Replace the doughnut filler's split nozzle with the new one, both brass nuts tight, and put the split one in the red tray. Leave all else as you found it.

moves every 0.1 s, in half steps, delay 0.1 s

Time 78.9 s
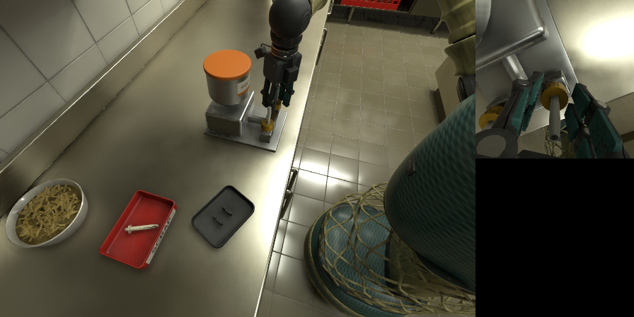C556 R526616378500600500581500558042e609522457

R500502500500390500500
R501500498500392500500
R501500498500392500500
R500500500500394500500
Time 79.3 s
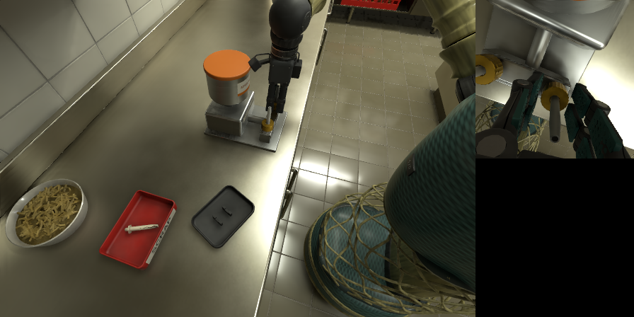C556 R526616378500600500513500599042e607533464

R500500500502400501480
R499500497502448501500
R501502498500512500500
R501500498500562500500
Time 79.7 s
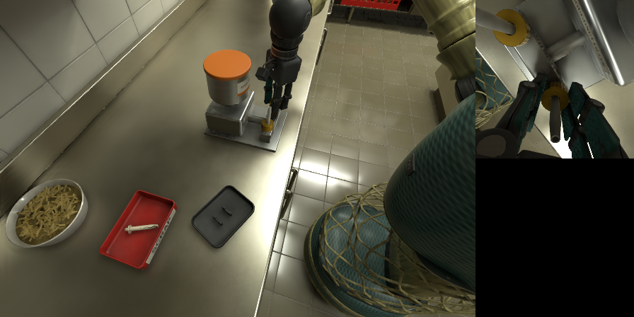C556 R526616378500600500462500592031e605540467

R500500500500592500500e509460480
R500500500500604500500
R500500500500608500500
R500500500500608500500
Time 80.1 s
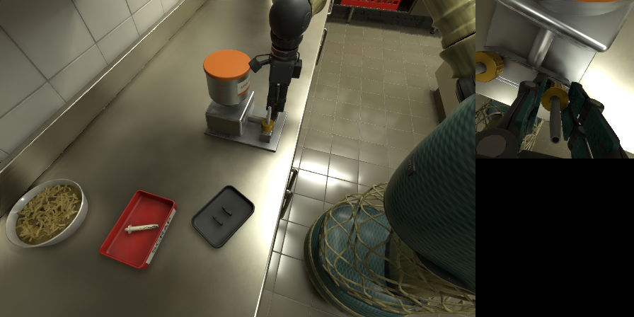C556 R526616378500600500528500596031e607533464

R500500500498610499500
R500500500498610499500e513450469
R500500500500610500500
R500500500500612500500
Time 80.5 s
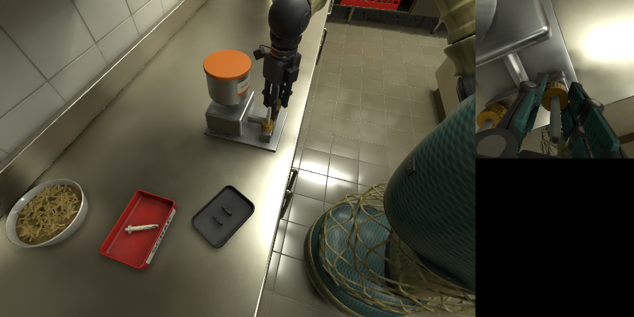C556 R526616378500600500589500545031e609523458

R500500500500612500500
R500500500500610500500
R500500500500610500500e513440445
R502500501500588500500
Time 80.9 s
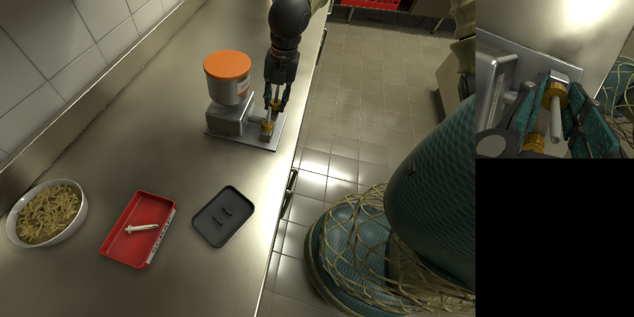C556 R526617378500600499593500464031e611513449

R502500501500554500500
R502500501501542498500
R502500501501552498500
R500500500501562498500
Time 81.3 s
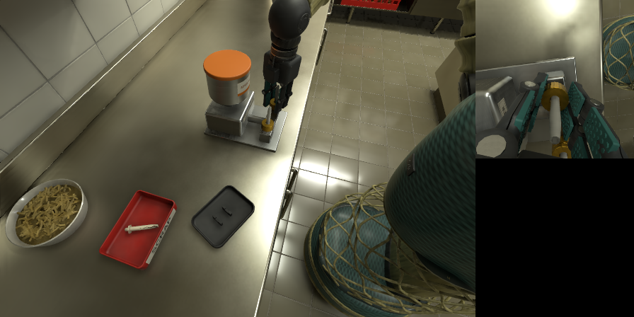C556 R526617378500600499563500422031e613503440

R500500500501564498500
R502500501500548500500e505472462
R502500501500522500500
hold
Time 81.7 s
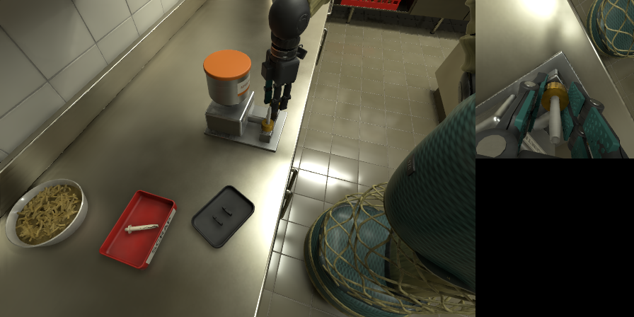C556 R526617379500600500533500406031e615498433

hold
R500500500500500500500
hold
hold
hold
R500500500500500500500
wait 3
R500500500501452498511
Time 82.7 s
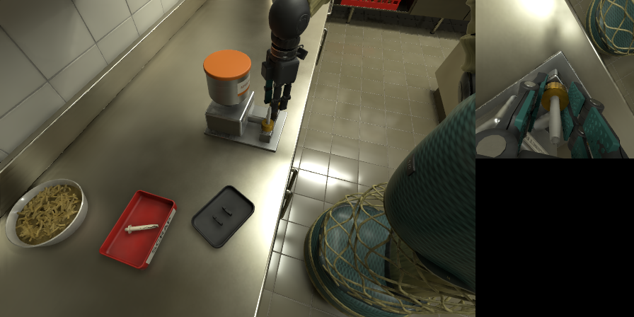C556 R526617379500600500533500406031e614497433

R503500499501406498500
R502500501500390500500e489556566
R501500498500390500500
R499500496500390500500
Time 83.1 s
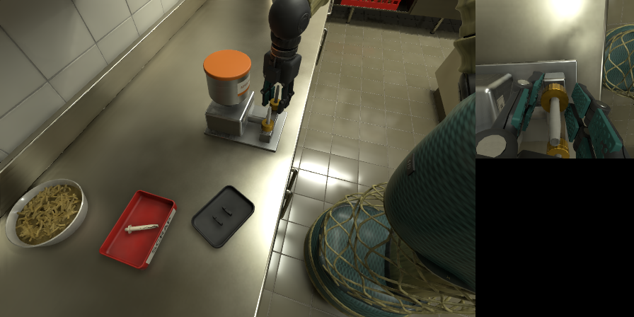C556 R526616379500600500583500445042e613506443

R500502500500390500500
R501502503500390500500e489554543
R500500500500390500500
R499498497500388500500
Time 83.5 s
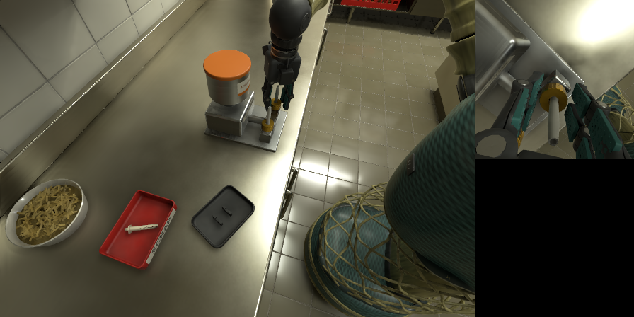C556 R526617379500600500597500524042e610518454

R500500500500398500480
R500502500500444500500
R501500498500498500500
R501500498501536498500
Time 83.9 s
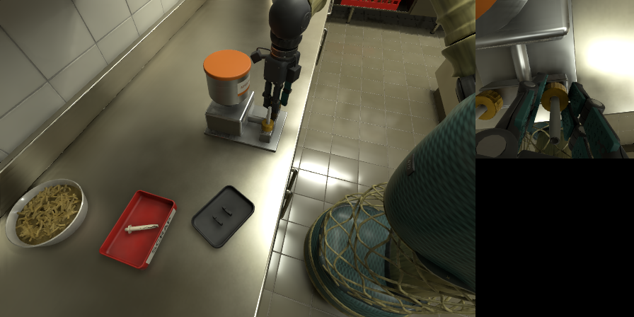C556 R526617378500600500571501570031e609527460

R501500498501558498500
R501500498500566500500
R501500498500568500500e508462473
R501500498500568500500
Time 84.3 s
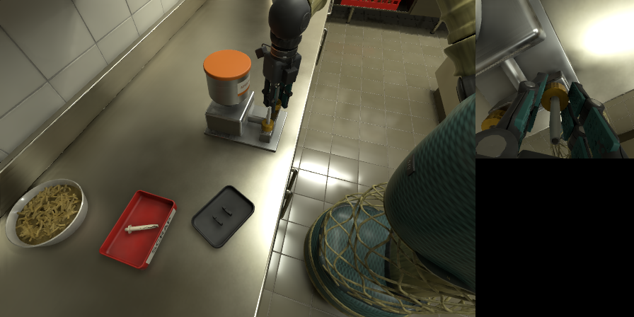C556 R526617378500600500592500538031e609523458

R501500498500494500500
hold
hold
hold
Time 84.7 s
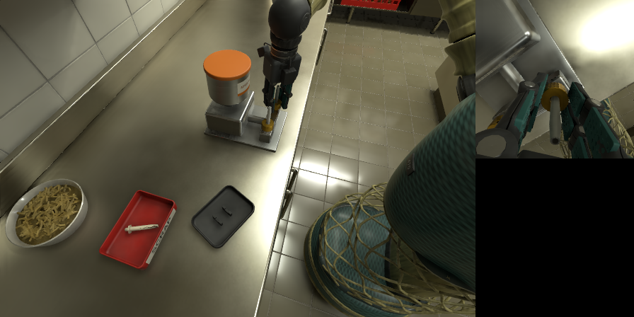C556 R526617378500600500594500534031e610521456

hold
R501500498500510500500
R501500498500522500500
R501500498500528500500
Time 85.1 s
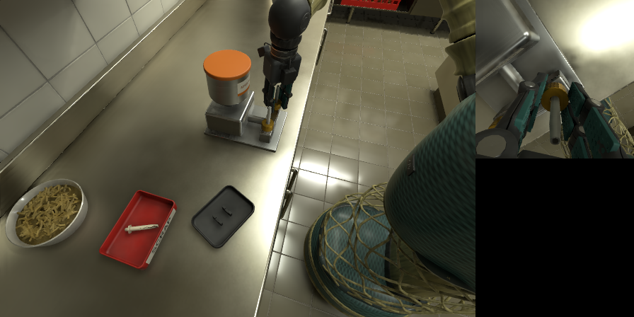C556 R526617378500600500595500530031e610521456

R501500498500528500500
R501500498500526500500
R501500498500520500500
R501500498500514500500
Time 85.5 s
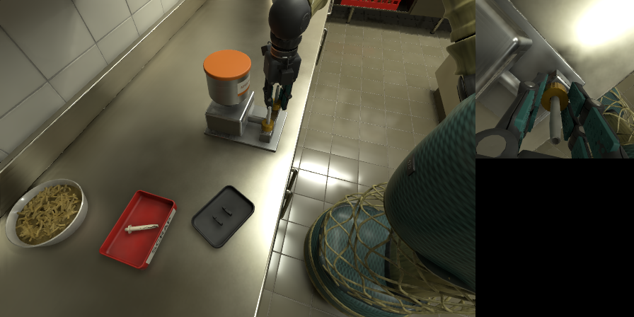C556 R526617378500600500599500516031e610518454

hold
hold
R501500498500508500515
hold
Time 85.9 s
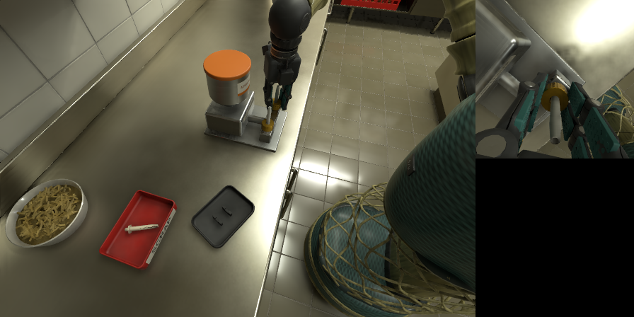C556 R526617378500600500599500514031e610518454

hold
hold
R500496500500502500500
R498484499
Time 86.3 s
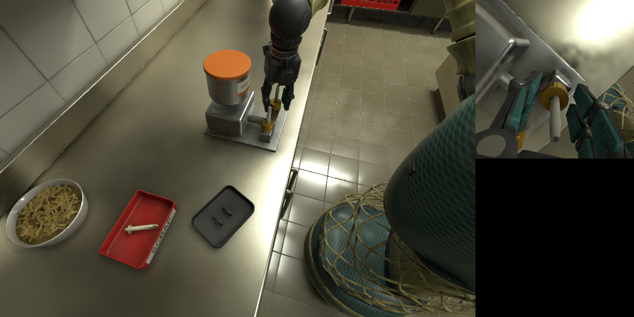C556 R526617378500600500599500511046e610518454

R500466500500500500508
R500438500
R500414500500500500515
R503406497
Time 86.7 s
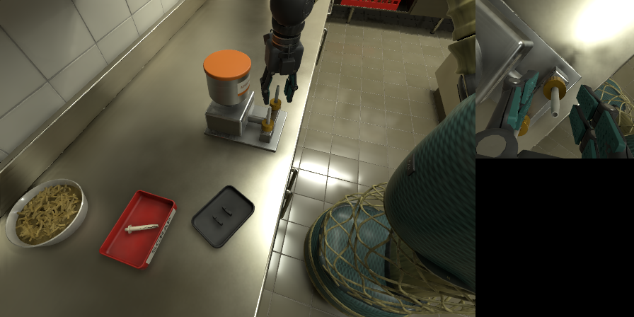C556 R526604378500600500599500511062e615514453

R510414495500500500516
R522426491
R539440486501500498530
R556446480
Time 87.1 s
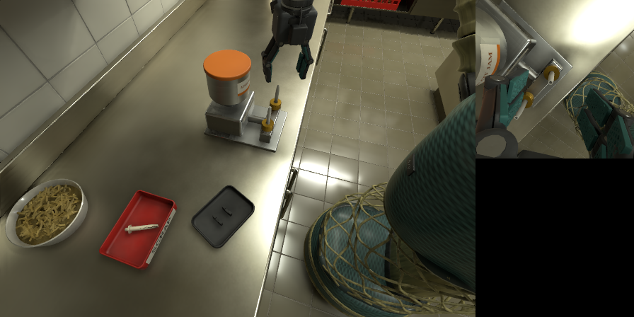C556 R530588377500600500599500511089e622510452

R564452476500500500524
R554464481
R536476487
R515490495
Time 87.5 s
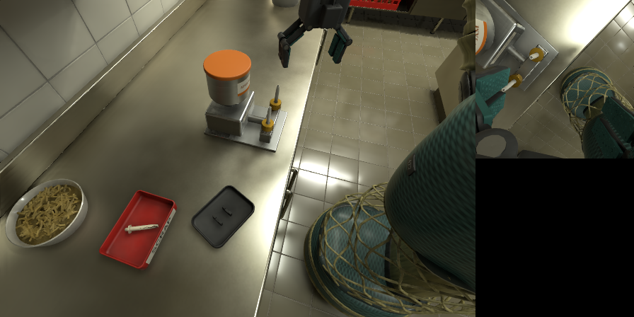C556 R541580373499600500599501511112e630507453

hold
hold
R500500500
hold
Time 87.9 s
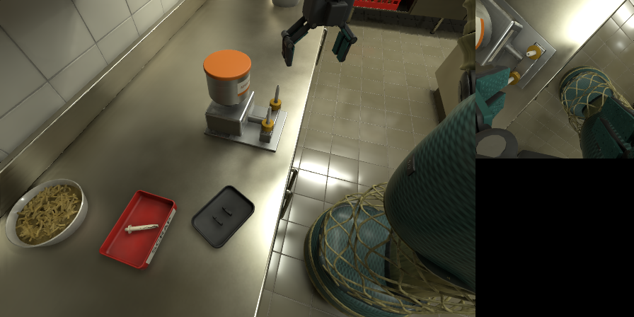C556 R542579373500600500599500511112e631507453

hold
hold
hold
hold
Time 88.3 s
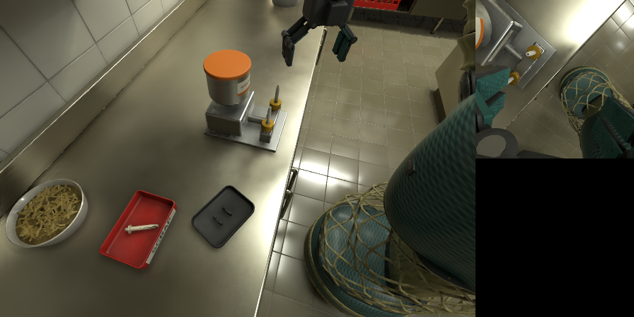C556 R542579373500600500599500511112e631507453

hold
hold
hold
hold
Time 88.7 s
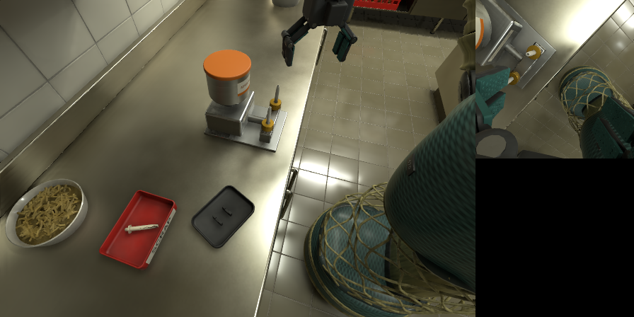C556 R542579373500600500599500511112e631507453

done
